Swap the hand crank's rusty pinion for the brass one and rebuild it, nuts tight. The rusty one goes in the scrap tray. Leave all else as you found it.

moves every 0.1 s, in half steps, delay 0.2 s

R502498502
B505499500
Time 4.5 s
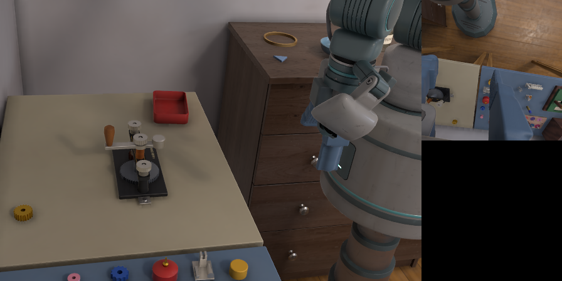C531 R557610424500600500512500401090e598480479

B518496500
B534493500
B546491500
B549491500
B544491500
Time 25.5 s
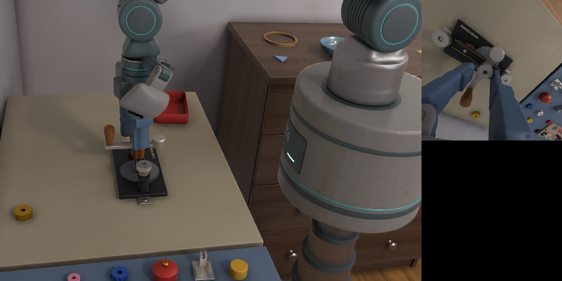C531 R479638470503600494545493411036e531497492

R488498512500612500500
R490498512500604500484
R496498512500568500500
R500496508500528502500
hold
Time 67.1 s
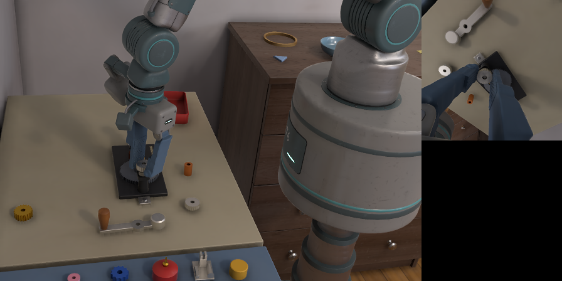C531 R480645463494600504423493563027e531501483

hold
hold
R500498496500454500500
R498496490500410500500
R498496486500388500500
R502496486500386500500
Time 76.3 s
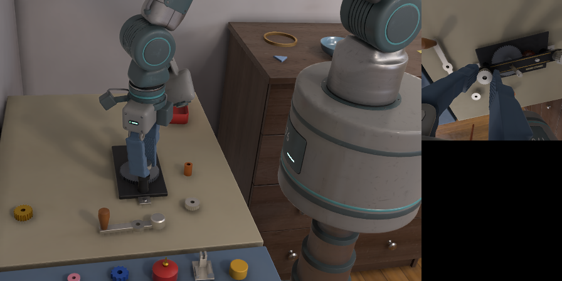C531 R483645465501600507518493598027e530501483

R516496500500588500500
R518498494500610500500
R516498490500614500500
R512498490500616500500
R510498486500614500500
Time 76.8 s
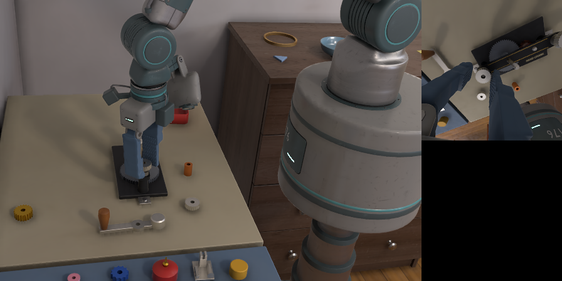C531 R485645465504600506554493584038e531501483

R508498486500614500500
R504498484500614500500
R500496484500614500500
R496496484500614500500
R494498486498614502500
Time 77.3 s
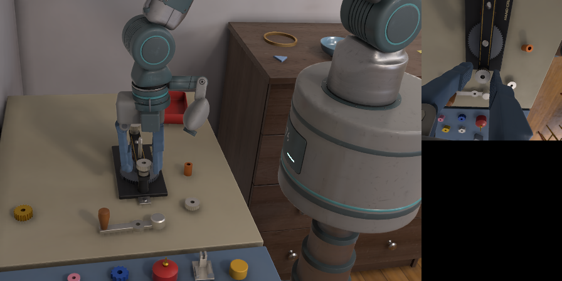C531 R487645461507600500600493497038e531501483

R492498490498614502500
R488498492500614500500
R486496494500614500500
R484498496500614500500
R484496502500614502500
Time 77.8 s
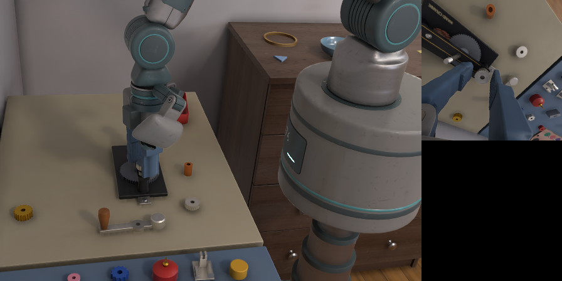C531 R485645457503600494549493413038e531501483

R484498506500614502500
R486498508500614502500
R488498510500614500500
R488496512500614500500
R492496516500614502500
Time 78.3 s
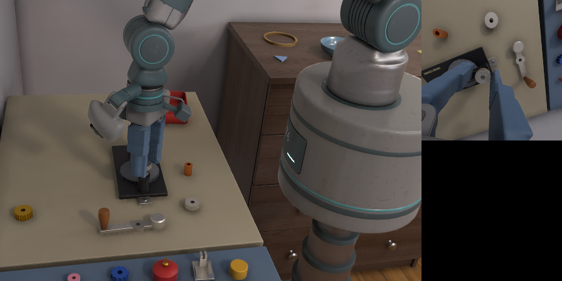C531 R481645457497600494451493413038e531501483

R496498518500614502500
R500498520500614500500
R502498520500614500500
R504496518500614500500
R508496516500606500482
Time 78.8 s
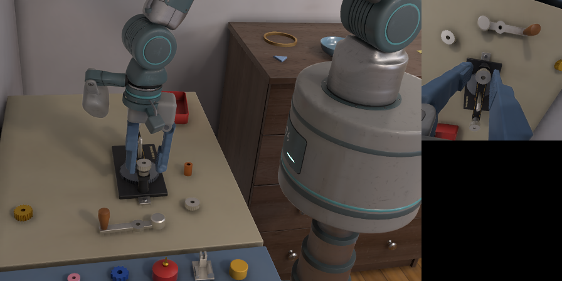C531 R479645461493600499400493496038e531501483

R510498508502568500500
R510498502502528500500
R506498498
hold
hold
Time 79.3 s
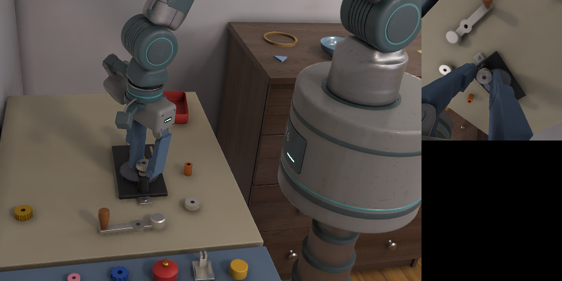C531 R480645463495600505422493562028e531501483

R502496500498500500492
hold
hold
R500496496500454500500
R498496490500408500500
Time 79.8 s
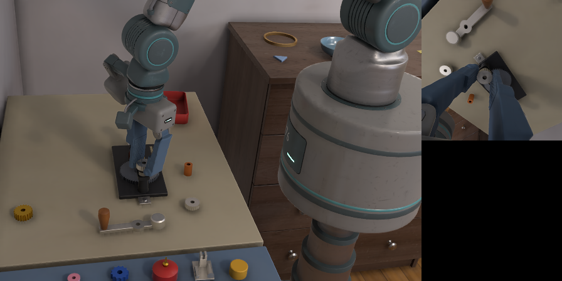C531 R480645463495600504422493563027e531501483

R498496486500386500500
R502496486500386500500
R504496486498384500500
R508496488498384500500
R510496488500386500500
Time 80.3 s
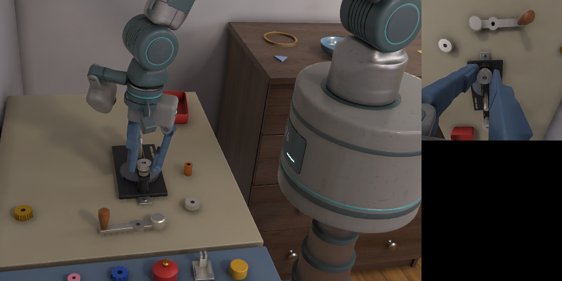C531 R479645461493600500400493496027e531501483

R512496490500386500500
R514496492498386500500
R516496494498386500500
R516496498500386500500
R516496500500386500500
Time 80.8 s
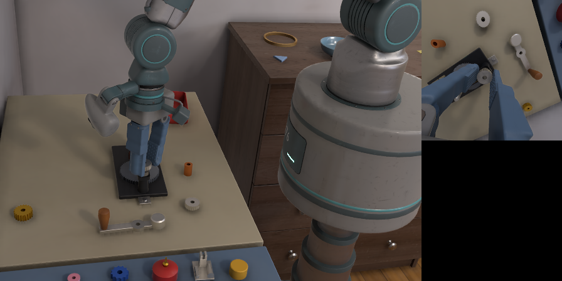C531 R481645458496600494452493413027e531500484

R516496504500386498500
R516496506500386498500
R514496508500384500500
R512496510500384500500
R510496512500386498500
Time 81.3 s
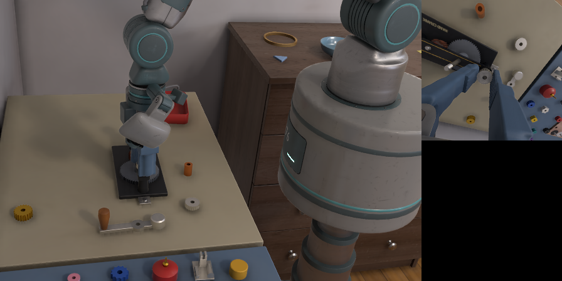C531 R484645458503600494549493413027e530501484

R508496514500386498500
R504496514500386500500
R502496514500386500500
R498496514500386500500
R496496514500386500500
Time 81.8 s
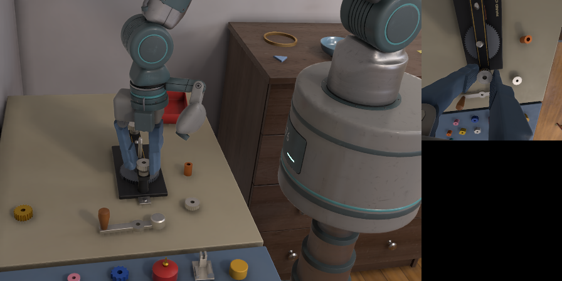C531 R486645461506600500600494497027e530501483

R494496512500386500500
R492496510500386500500
R490496508500386500500
R490496506502394500511
R494496506502432500500
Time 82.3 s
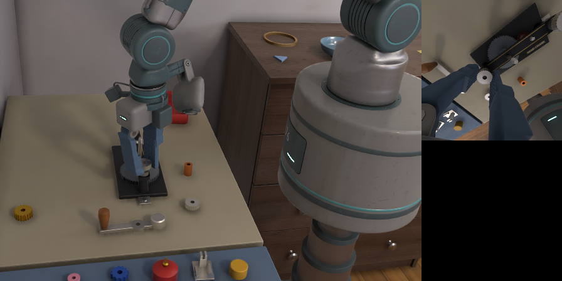C531 R485644464504600505555494584027e531501483

R500496508500480500500
R508496506500540500500
R514496500500586500500
R518496494500610500500
R516496492500614500500
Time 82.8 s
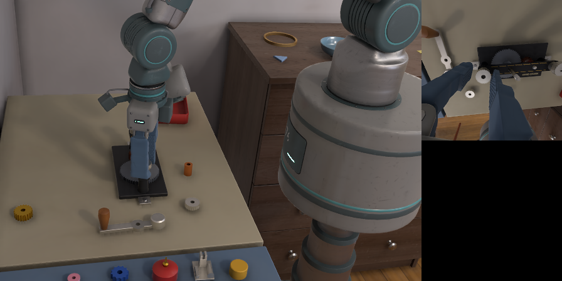C531 R484644465501600507518493598038e531501483

R514496490500614500500
R510498486500614500500
R508498484500614500500
R504498484500612500500
R500496484498612500500
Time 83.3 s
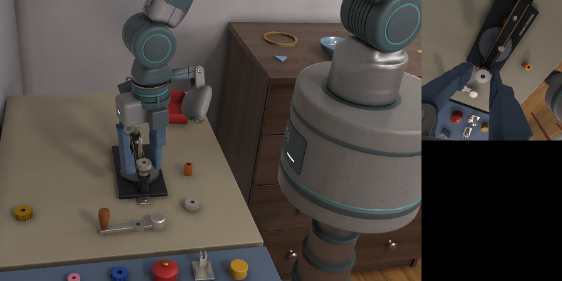C531 R487644463506600503593493537038e531500483

R496498486498614500500
R494498488500614500500
R492498488500612500500
R488496490500612500500
R486496494500612502500
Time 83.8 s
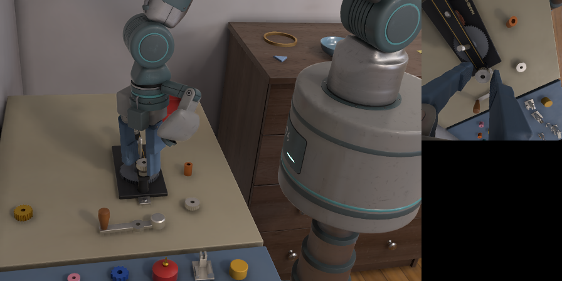C531 R486644458506600496580493441038e531501483

R484498498500614502500
R486498500498606502482
R492498506498568500500
R500496508500518500500
R508496508500458500500
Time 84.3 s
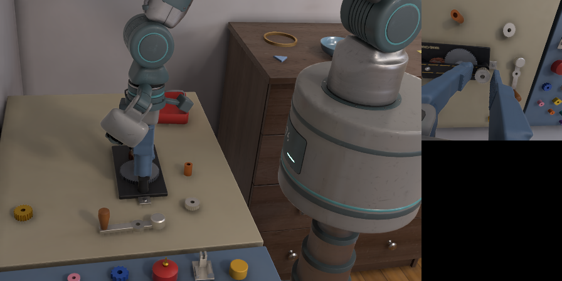C531 R482644456500600493494493400038e531501483

R512496502500412502500
R514496504500390502500
R514496506500386500492
R512496508500386500500
R510496510500388500500
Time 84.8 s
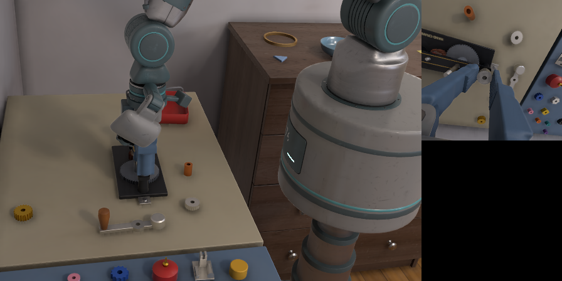C531 R484644458502600493533493406027e531500484

R508496512500386500500
R506496512500386500500
R504496514500386500500
R502496514500388500500
R498498514502386500500
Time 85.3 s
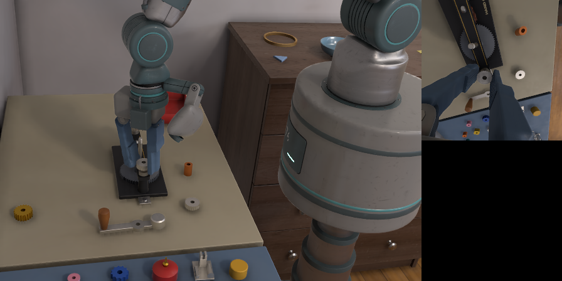C531 R486644460506600498597493478027e531501484

R496498512502386500500
R494498510500386500500
R492496508500386500500
R492496506500386500500
R492496504500394500500
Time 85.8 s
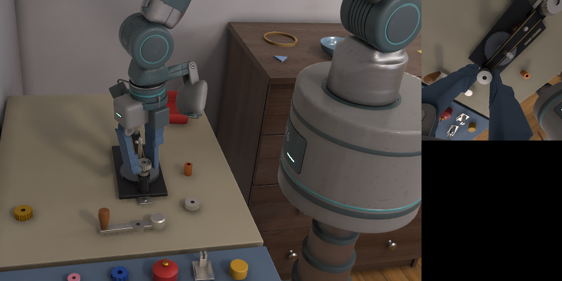C531 R485644464505600505570493571027e531501483

R496494502500432500500
hold
R502494500
R502496502498500500500
hold
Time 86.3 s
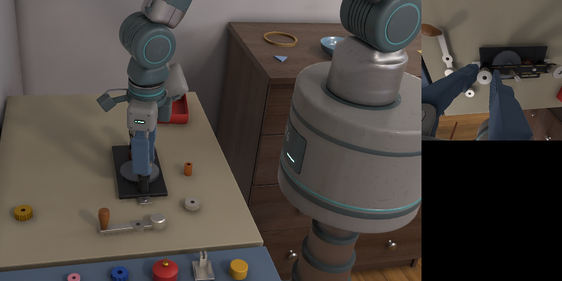C531 R483643464501600507507493600027e531500483

R504496502
hold
R504492500
R504488500
R504480502
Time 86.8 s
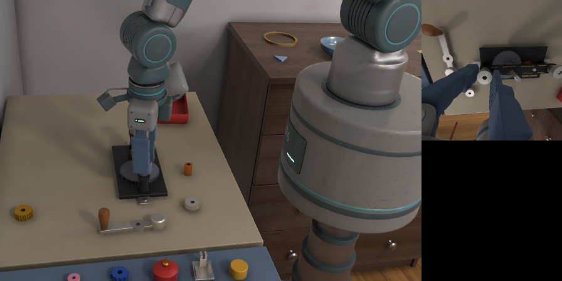C531 R483643464501600507507493600027e531500483

R502474502500502500500
R494466506500514500500
R486466510500530500500
R472484518500556500500
R460506524500580500500
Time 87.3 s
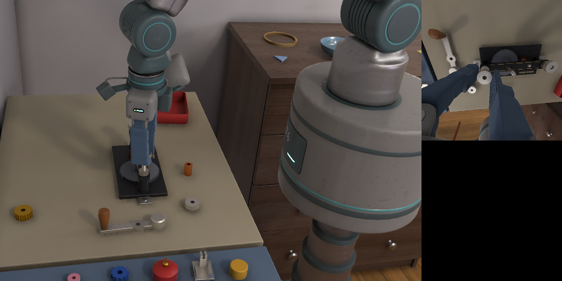C531 R482637465501600507513493599027e534498485

R452522528500594500500
R450526528500596500500
R452526528500598502500
R452526530500598502500
R452524528500598502500
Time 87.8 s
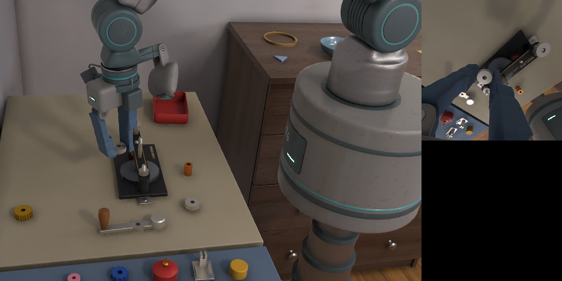C531 R471641471506600504577493564027e526503488

R450526528500598500500
R450528528500598500500
R452530526500594502500
R464540520500572502500
R478548514500546502500
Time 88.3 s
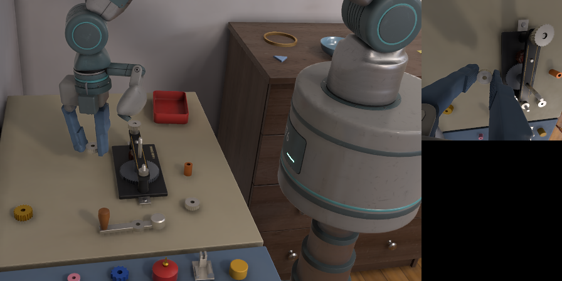C531 R458649478508600499598492481027e516513493

R490542506500524502500
R498526502
R502512500
R504506502500498500510
hold
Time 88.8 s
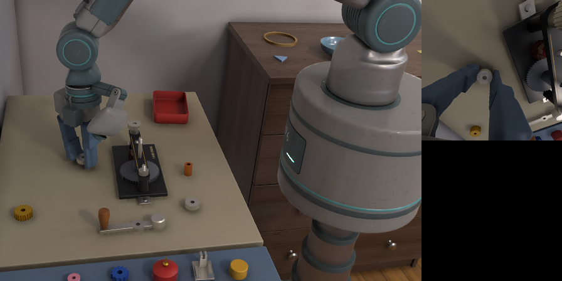C531 R453659480506600497587493452027e510521495

R502498500500500500508
R502498500
hold
hold
hold
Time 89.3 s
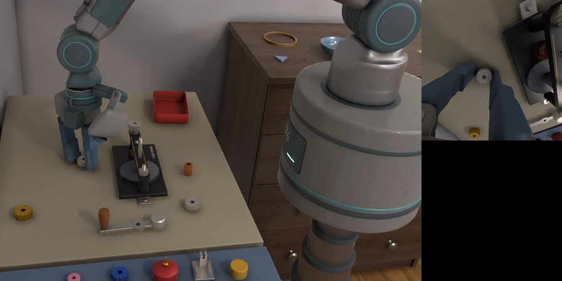C531 R453659480506600497588493452035e509522495

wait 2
R504492500
R504484498
R504474498
R502466500
R502458502
R502452502500504500500
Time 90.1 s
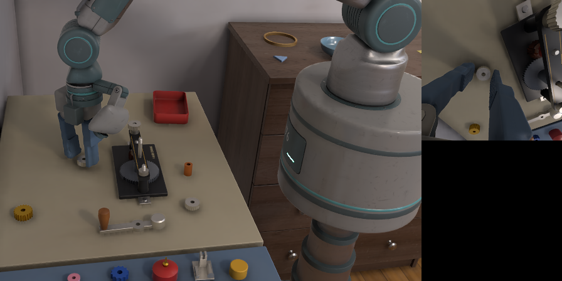C531 R453656480506600497588493452035e510520495

R506448504500520500500
R510446508500540500500
R514458516500572500500
R518474522500598500500
R520486524500612500500
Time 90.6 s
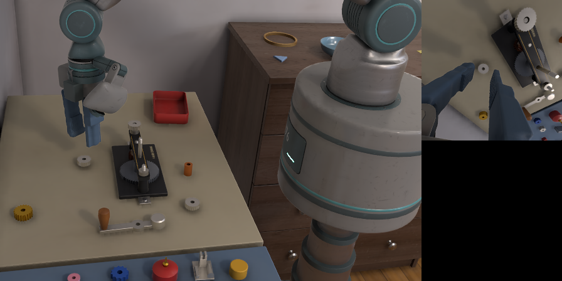C531 R454644481505600495576493436035e516512497

R520486524500614500500
R522486524500614500500
R520486524500614500500
R520486524500616500500
R520486524500616500500
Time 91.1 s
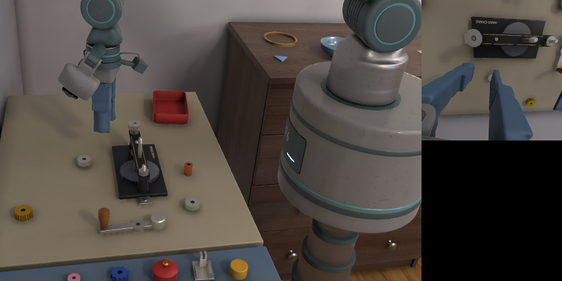C531 R459640487499600493487493401035e521505501

R522486524500614500500
R522486524500614500500
R522486526500614500503
R522486526500614500500
R520486526502614500500
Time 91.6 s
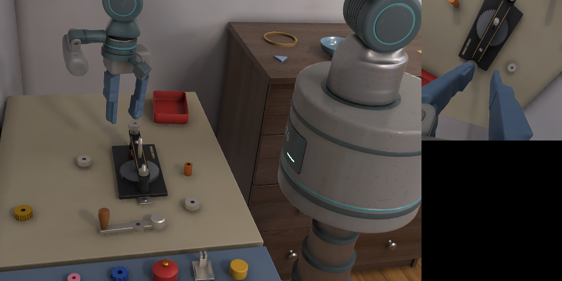C531 R464637493493600497409493460035e527499504

R520488526502614500500
R522488524500614500500
R522492524500610500500
R518510520500586500500
R514532512500558498500
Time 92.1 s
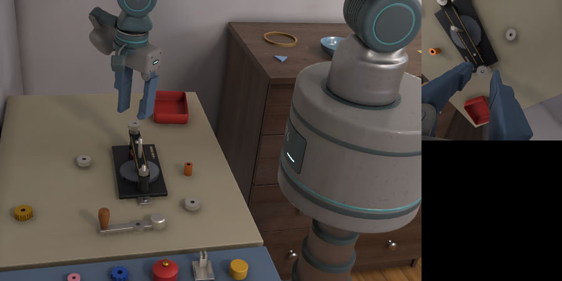C531 R469635500494600504418493557038e531495505

R508542506500530498500
R502538502
R502530500
R504520500500498500493
R504510498
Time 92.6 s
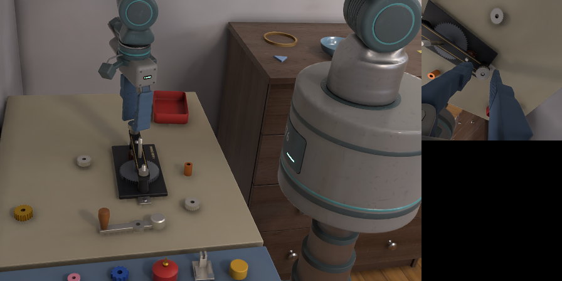C531 R471643502496600505444493583038e527499505

R504502496500500502477
R504500496
R502498498
hold
hold
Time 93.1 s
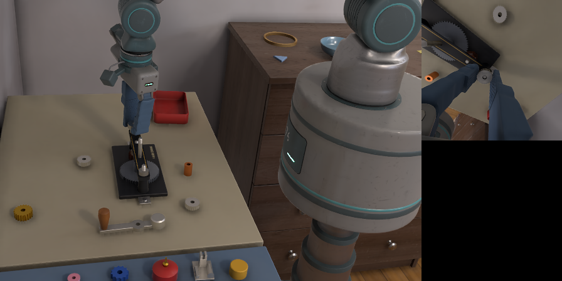C531 R472645501496600505444493582027e525501504

R498498496500454500500
R494498492500410500500
R494498488500388500500
R498498486500386500500
R500498486500386500500
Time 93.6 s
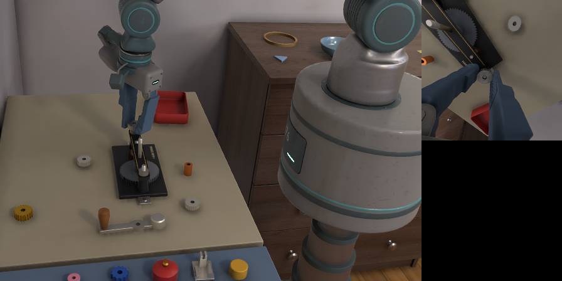C531 R471645500494600504416493553027e525501504

R504498486500386500500
R506498486500386500500
R508498486500386500500
R512498488500386500500
R514498490500386500500
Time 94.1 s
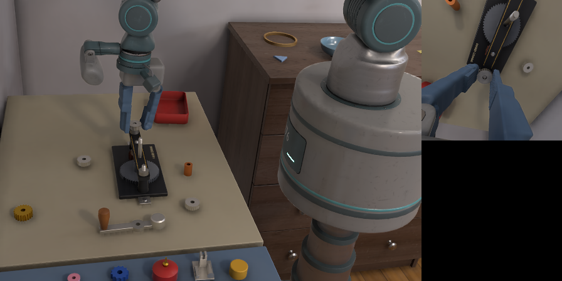C531 R470645497494600497411493456027e525500505

R516498494500384500500
R516498496500384498500
R518498498500386498500
R518498502500386500500
R516498504500386500500
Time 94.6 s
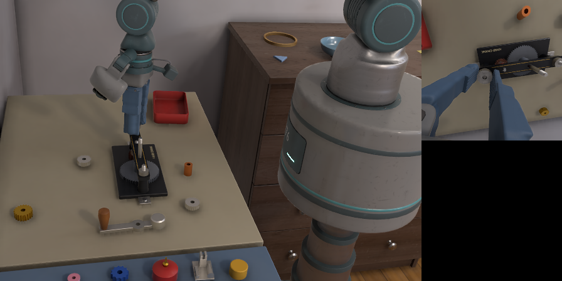C531 R473645495499600493492493401027e525501505

R516498508500386498500
R514498510500386498500
R512498512500386498500
R508498514500386500500
R506498514500386500500
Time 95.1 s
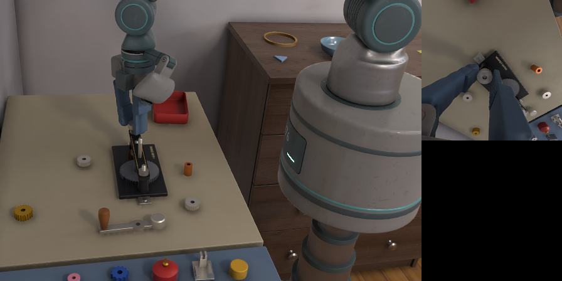C531 R476645496505600496581494441027e525501505

R504498514500386498500
R500498514502386500500
R498498514502386500500
R494498512502386500500
R492498510500386500500
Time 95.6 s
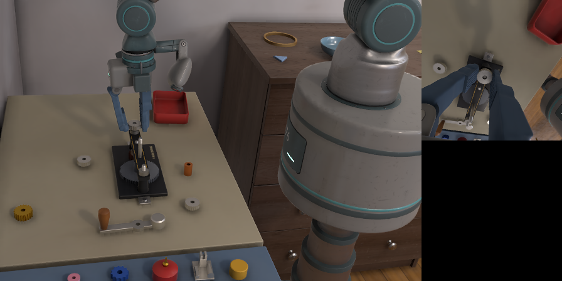C531 R477645500506600503592494538027e525501505

R492498508500394500511
R496498508502432500500
R502498508502480500500
R510498502500542500500
R514496496500588500500
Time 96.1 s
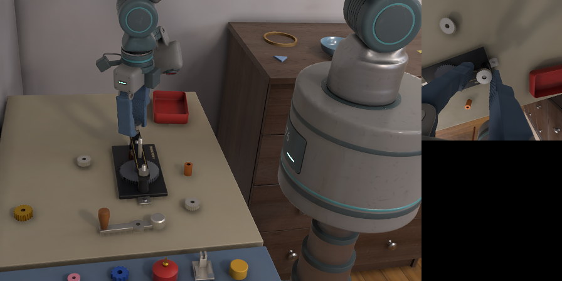C531 R475645502502600507536493593038e525501504

R514496488500610500500
R512498484500614500500
R510498484500616500500
R506498484500616500500
R502498484500614500500
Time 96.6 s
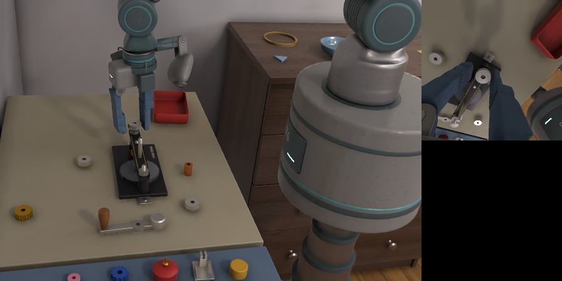C531 R478645500506600503592493538038e525501505

R500498482500614500500
R496498484500614500500
R492498486500614502500
R488498488500614502500
R488496490498612502500
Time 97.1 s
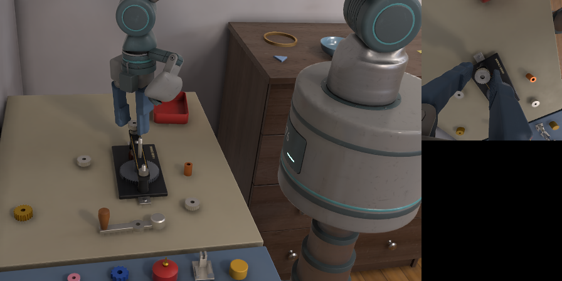C531 R477645496506600497580493440038e525501504

R486496494498612500500
R484498498500614500500
R484498502500614500500
R486498504500614502500
R486498508500614502500
